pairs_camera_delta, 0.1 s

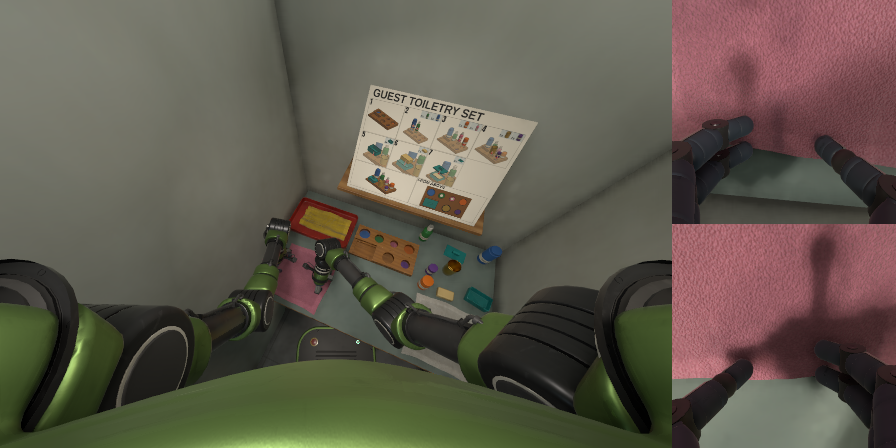R -55 251 976, 1 47 88, 38 -82 43, 50, tips 0 -34 146, 12 33 147, -12 33 147. L -238 180 1016, 1 48 88, -38 81 -44, 50, tips 0 34 145, 12 -33 147, -12 -33 147. Base. Head 0 60. Camera 1810, 0 -50 -87

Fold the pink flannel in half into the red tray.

R: position x=-1 y=+5 z=+7 grip=+1 thumb thumb_x=+0 thumb_y=+0 thumb_z=+0 index index_x=+0 index_y=+0 index_z=+0 middle middle_x=+0 middle_y=+0 middle_z=+0 | L: position x=+0 y=+5 z=+7 grip=+1 thumb thumb_x=+0 thumb_y=+0 thumb_z=+0 index index_x=+0 index_y=+0 index_z=+0 middle middle_x=+0 middle_y=+0 middle_z=+0 | head pan=+0.1 tilt=+0.0
